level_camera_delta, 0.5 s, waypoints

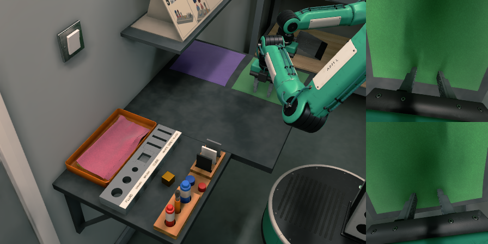R 418 940 1325, 0 100 1, -87 0 49, 45. L 327 940 1158, 0 100 1, 87 0 -50, 44. Base. Camera 947, 1 69 72, 100 -2 0

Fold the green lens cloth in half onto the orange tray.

R500503501500500500492 L500503500500500500493
